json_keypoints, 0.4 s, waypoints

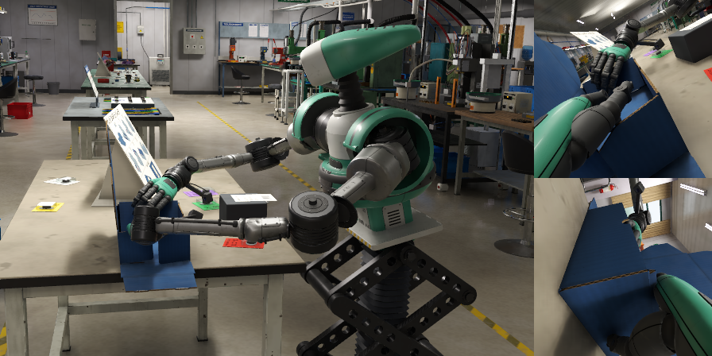R 593 -120 37, 68 27 -69, 3 92 39, 23, tips 16 31 125, 21 70 126, 5 68 124, -14 68 120, -28 77 110. L 574 85 16, -18 -46 -87, -6 89 -45, 0, tips 64 -96 80, 23 -80 105, 5 -84 111, -13 -79 106, -32 -68 91. Base. Camera 705 1524 494, -25 -95 -20, -97 25 3
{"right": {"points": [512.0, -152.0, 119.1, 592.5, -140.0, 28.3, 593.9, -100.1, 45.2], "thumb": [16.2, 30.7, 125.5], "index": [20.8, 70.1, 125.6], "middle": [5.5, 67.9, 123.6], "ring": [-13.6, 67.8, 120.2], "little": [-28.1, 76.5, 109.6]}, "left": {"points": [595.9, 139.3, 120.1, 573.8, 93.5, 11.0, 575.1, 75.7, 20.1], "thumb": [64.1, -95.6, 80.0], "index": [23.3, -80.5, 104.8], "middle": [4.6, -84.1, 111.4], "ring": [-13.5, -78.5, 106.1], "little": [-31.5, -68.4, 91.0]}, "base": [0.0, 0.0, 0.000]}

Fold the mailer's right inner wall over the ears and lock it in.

{"right": {"points": [511.3, -151.3, 103.3, 592.8, -130.9, 16.4, 593.6, -105.0, 27.9], "thumb": [19.2, 61.9, 113.7], "index": [20.9, 70.0, 125.6], "middle": [5.1, 55.6, 117.9], "ring": [-12.3, 54.5, 115.2], "little": [-27.8, 76.8, 109.6]}, "left": {"points": [596.4, 139.6, 117.7, 573.3, 93.8, 8.8, 574.7, 76.0, 17.8], "thumb": [64.1, -95.5, 80.1], "index": [23.2, -80.7, 104.9], "middle": [4.6, -84.5, 111.5], "ring": [-13.5, -78.4, 106.1], "little": [-31.5, -68.4, 91.2]}, "base": [-0.1, -0.1, 0.000]}
